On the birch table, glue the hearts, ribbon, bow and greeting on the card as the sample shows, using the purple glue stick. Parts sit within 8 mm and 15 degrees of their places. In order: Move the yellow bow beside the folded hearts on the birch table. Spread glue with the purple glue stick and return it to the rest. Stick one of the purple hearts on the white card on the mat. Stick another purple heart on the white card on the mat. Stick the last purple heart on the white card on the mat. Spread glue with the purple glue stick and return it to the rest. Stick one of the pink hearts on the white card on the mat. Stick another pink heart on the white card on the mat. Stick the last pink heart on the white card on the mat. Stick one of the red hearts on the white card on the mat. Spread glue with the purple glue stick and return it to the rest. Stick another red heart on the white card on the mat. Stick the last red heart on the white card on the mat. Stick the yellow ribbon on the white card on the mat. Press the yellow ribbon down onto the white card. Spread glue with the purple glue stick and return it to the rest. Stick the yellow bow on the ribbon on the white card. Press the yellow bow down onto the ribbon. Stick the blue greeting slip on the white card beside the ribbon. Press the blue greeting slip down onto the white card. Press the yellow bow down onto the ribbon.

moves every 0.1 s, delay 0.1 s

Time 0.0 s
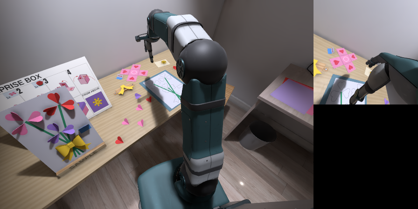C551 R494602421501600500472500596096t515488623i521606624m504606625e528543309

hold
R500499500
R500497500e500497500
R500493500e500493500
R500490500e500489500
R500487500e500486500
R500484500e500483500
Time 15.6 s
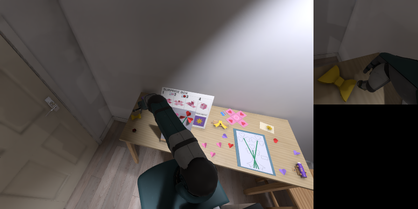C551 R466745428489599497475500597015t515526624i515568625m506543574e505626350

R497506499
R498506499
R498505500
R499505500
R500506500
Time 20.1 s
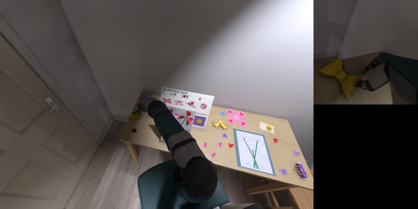C551 R464752428488599497475500597015t515525625i515568625m506543574e505635348

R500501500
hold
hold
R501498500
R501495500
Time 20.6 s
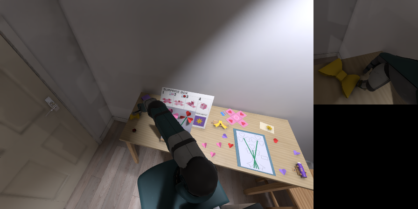C551 R464752428488599497475500597015t515525625i515568625m506543574e505635348

R501488498500501501500
R499481495500502502500
R494475487499504504500
R489472478499505507500
R487475477499506507500
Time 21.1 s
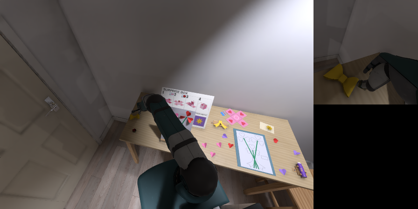C551 R463743424484599497479500598015t515525625i515568625m506543574e504625349

R489482480498505506500
R493491489
R497497496499501501500
hold
hold
R499502500
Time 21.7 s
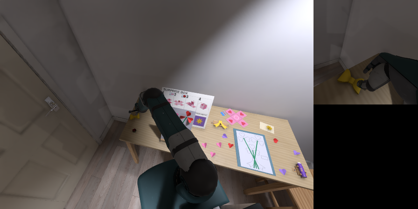C551 R459737417476597496485500599015t515525625i515568625m506543574e501613348

R498505500
R495510499500500501500
R492515499
R491519499500500501500
R491522499500500501500
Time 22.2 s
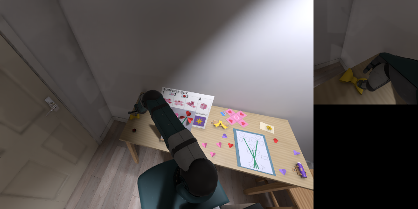C551 R457741417476597496484500599015t515525625i515568625m506543574e500617348

R492520499500500501500
R495517499
R498513500
R500510500
R500507500
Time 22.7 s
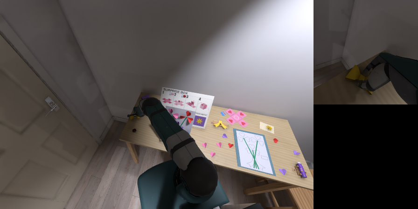C551 R453750417475597496484500599015t515525625i515568625m506543574e499628346

R500504500
R500502500
hold
hold
Rt500506499i500496500
hold
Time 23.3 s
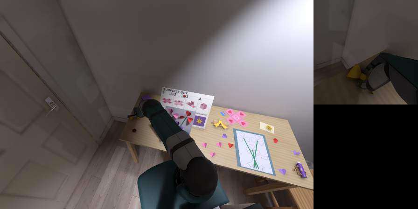C551 R453752417474597496484500599015t515525625i515568625m506543574e499630346

Ri500496500
Rt500504500i500496500
Rt499503500i500496500
Rt499500500i500499500
R500501500t500504499i501496499m500500499
Rt500508497i501492497m500500497
hold
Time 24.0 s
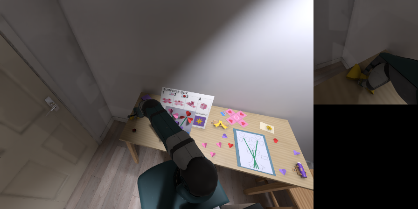C551 R453752417474597496484500599008t516530624i516564626m506543574e499630346

Rt500509498i501491498m500500497
Rt500508499i501494499m500500497
Rt500506499m500500497
R500499500t500507498m500500497
R500497500t500508498i501492498m500500497
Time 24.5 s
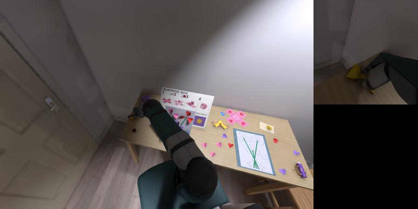C551 R453752417474597496484500599007t516531624i516562625m507544569e499630346

R500491500i500493498m500500497
R501482499t500504499i500496499m500500497
R502473493500500500500i500497499m500501499
R504469481500499500500m500500501
R505472465500498500500i501496499
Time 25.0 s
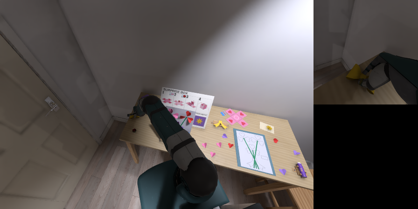C551 R454745415474597496484500599008t515531624i515563625m507544565e498622347

R507478448499497500500t501505499i501495499
R508484436499495500500t501506498i501494498
R508486431499494499500t501507498i501493498m500501499
R508487430499494500500t501508498i501492498m500501498
R507488429499494500500i501491498m500501497
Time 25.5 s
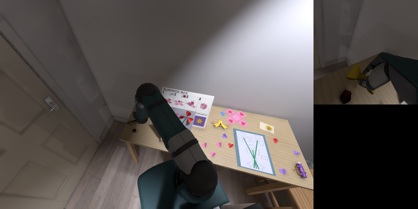C551 R458734389475597495478499598007t516531624i516563625m507544566e495600342

R507488428499493500500
R507488428499492500500
R507488429499491500500t500509498m500500499
R507488428499490500500
R507488429500488500500
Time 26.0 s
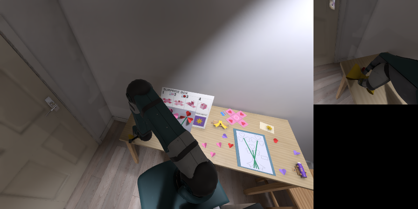C551 R464727353475597491466500594008t516531624i515562625m507545563e488589334

R507488431500488500500
R506490440499489500500
R504492454499491500500
R502496471499494500500
R500499487499497500500
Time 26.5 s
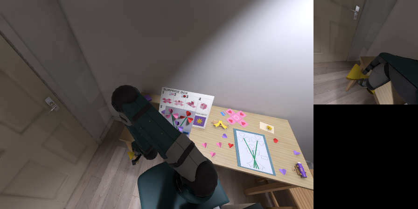C551 R468721322478597487448500586007t515531624i515562625m507545563e478587323

R499500496t501506498i501495498
Rt501504499i500497499m500500502
Rm500499503
Rm500499503
Rm500500503
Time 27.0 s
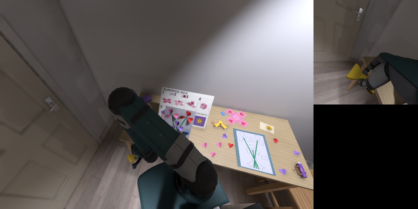C551 R468721318478597486446500584008t516531624i515563625m507544564e477587321

B499500496
B496500489
B494500481
B491500473
B489500466
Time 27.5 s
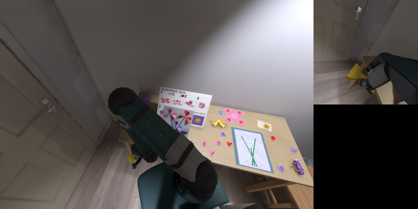C551 R468721318478597486446500584008t516531624i515563625m507544567e477587321

B486501458
B484501451
B482501445
R501500500 B480501440
B478501434
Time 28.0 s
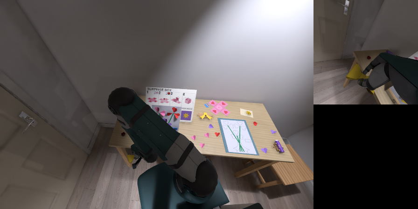C551 R468721318478597486446500584008t516531624i515563625m507544567e477587321

B476502429
R501500500500500500500 B475502424
B474502422
R500500501 B473502419
B472502416
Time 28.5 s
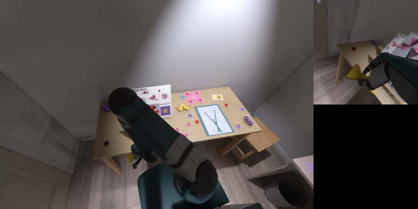C551 R468721318478597486446500584008t516531624i515563625m507544567e477587321

B472502415
B472503414
B472503413
B472503415
B472502418
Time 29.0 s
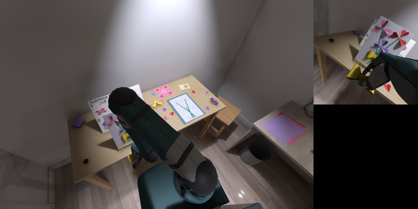C551 R468721319478597486446500584008t516531624i515563625m507544567e477587321

B473502421
B474502422
B475502425
B477502430
B479502435
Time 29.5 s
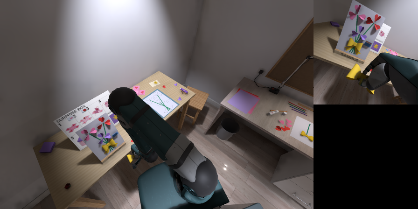C551 R468721319478597486446500584008t516531624i515563625m507544567e477587321

B480502440
R500500500 B482502446
B484501453
B487501460
B489501467
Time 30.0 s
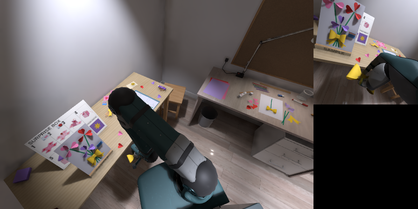C551 R468721319478597486446500584008t516531624i515563625m507544567e476587321

B492501473
R500500500 B494501481
B497501489
R499500500 B501501496
B510501499
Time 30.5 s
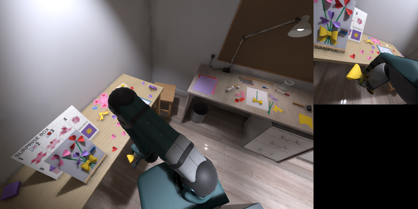C551 R468721318478597486446500584008t516531624i515563625m507544567e476587321

B520501499
B532501496
B542500493
B551500492
B558500494
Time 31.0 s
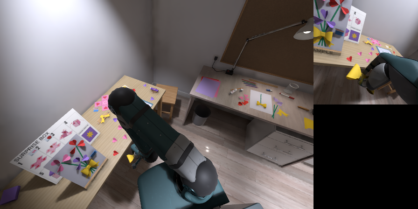C551 R468720319478597486446500584008t516531624i515563625m507544567e476587321

R500500500 B564499495
B567499495
B569499496
B568499498
B566499498
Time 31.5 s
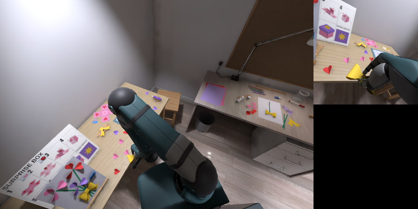C551 R468721318478597486446500584008t516531624i515563625m507544567e477587320

B561499499
B554499499
B546499500
B537499501
B527499501
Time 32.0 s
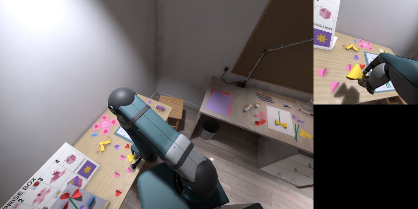C551 R468721318478597485446501584008t516531624i515563625m507544567e477587320

B515499502
B506499505
B504499515
B507499530
B512500545
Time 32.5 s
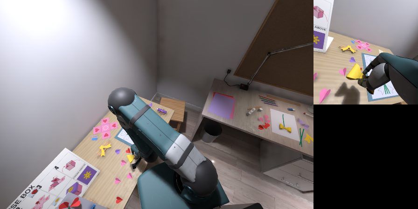C551 R468720319478597486446500584008t516531624i515563625m507544567e476587321

R499501501 B517500558
R499500499 B520500568
R499500499500499500500 B521501574
B521501577
B521501574
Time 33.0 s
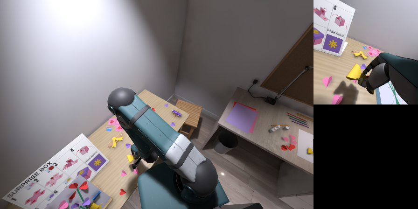C551 R468721318478597486446500584008t516531624i515563625m507544567e476587320

B519501568
B517500559
B513500546
R501499500 B509500531
B504500515
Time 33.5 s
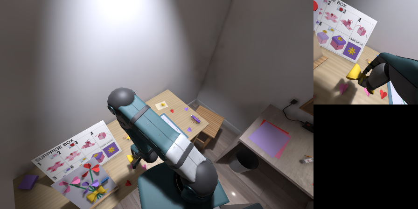C551 R468721318478597486446500584008t516531624i515563625m507544567e476587320

R501500500
R501500500
R501500501500500500500
Rt500504499
R500500500
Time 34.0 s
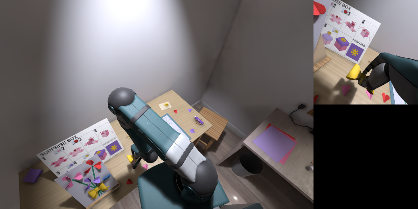C551 R468721318478597486446500584008t516531624i515563625m507544567e476587321

hold
hold
hold
R500502500
R500508500e500508500
R500517500e500517500
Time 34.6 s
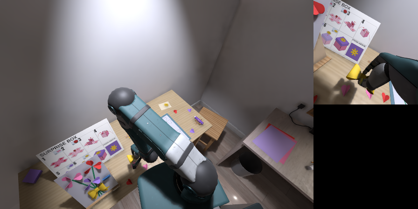C551 R468721318478597486446500584008t516531624i515563625m507544567e476587321

R500523500e500523500
R500523500e500524500
R500520500e501520500
R500513500e501513499
hold
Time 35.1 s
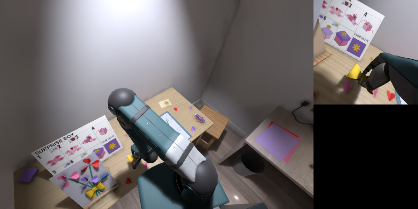C551 R468721318478597486446500584008t516531624i515563625m507544567e476587321

hold
hold
hold
R499502504501499499500
R498504510502498498500
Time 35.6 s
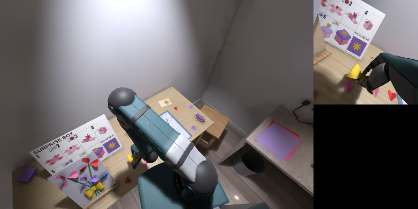C551 R468721318478597486446500584008t516531624i515563625m507544567e476587320

R494508522505495495500
R491513533507491491500
R488516542509488489500
R488517545509488489500t499505499i501495499
R490514538507490491500t499506498i501494498m500500499
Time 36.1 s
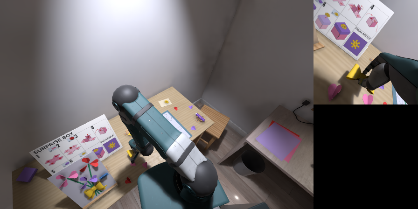C551 R464726331491599494436499577008t515531624i515563625m507544567e480587325

R494509526505493493500t500507498i501493498m500500498
R497503513503496497500t501508498i501492498m500500497
Rt501507498i501493498
R501500501t501504499i501496499
Ri501497499m499500501
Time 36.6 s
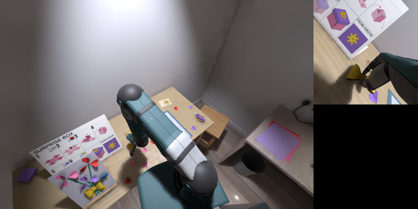C551 R461730343501600501428500569007t515531624i515563625m507544565e482589328

Rm499500502
Rt501504499m500500503
R500501499
R500502499
R500505500
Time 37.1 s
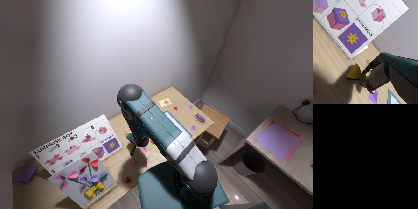C551 R462731343501600501428500569008t515531624i516563625m507544567e482590328

R500509500
R500512501
R501514502
R502514502500500499500
R503512503
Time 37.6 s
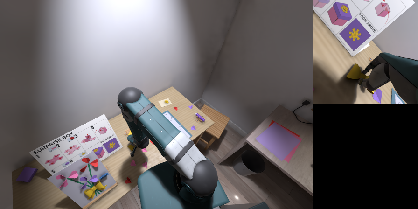C551 R462736344501600501428500569008t515531624i516563625m507544567e481595330

R503509503
R502507502501500500500
R501504501
hold
Rt501504499i500496499
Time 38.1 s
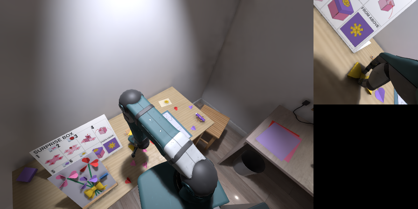C551 R463740345502600502428500569008t515531624i516563625m507544567e481599331

hold
hold
Rt500502500i500498500
Rt499500500i501500500
Rt499498500i500502500
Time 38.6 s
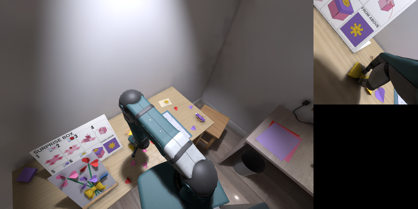C551 R463740345502600502428500569008t516531624i516563625m507544567e481599331

Rt500497500i500503500
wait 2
Ri500502500
Ri500502500
Ri500502500
hold
R500498500
R500493500
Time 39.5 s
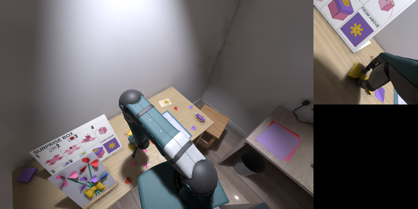C551 R463740345502600502428500569012t516528624i516567625m507544567e481599331

R501486501t500499500m500499502
R503477502500501500500t500498500m500499504
R512474504499505501500i499500500m500499505
R526477510499510502500m499500504
R543484517498517503500
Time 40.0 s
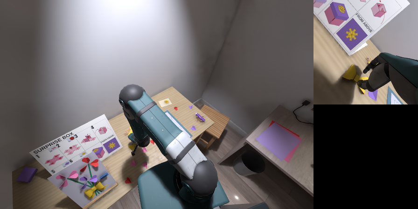C551 R465732346502600502430500571014t515527624i516567625m507543571e484591331

R557491522498522504500m500500502
R566496525498526504500
R570498526499528505500
R571498526499529505500
R571498526500529505500
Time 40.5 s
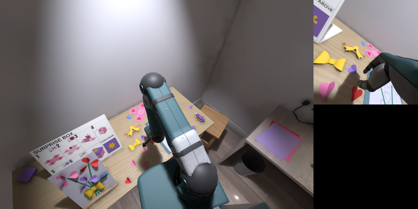C551 R492726356494600499463498593014t516526624i515567625m507543574e504587343

R572498526500529505500
R572499526500528505500
R572499526501527504500
R573498526502527504500
R573498525502526505500
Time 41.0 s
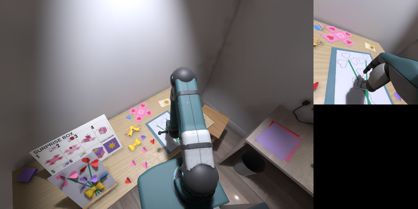C551 R527725370485599504514498599014t516526624i515567625m507543574e534587351

R572498525502525505500
R572498524502524505500
R572498524502523504500
R572498524503521504500
R572498524503520504500
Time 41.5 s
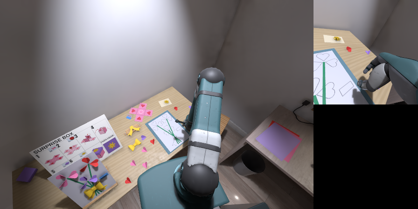C551 R562724383480597515555499583014t516526624i515567625m507543574e559586348

R570498523503519504500
R569498522504518504500
R560499519503515503500
R545499514502510502500
R528499508502506501500
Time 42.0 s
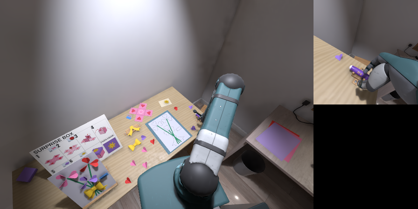C551 R596723396479594527579500561014t516526624i515567625m507543574e576590342

R513499503
hold
R502500499
hold
hold
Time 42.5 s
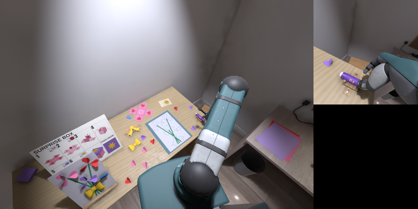C551 R603723399480593530582500557014t516526624i515567625m507543574e579591341

Ri500501500
R500500500500500500500t499496501i500506501m499500504
Rt499484502i501518502m499504521
Rt500472501i503528501m497526543
Rt501470499i503529498m497549544
Rt501476497i505520497m499557528
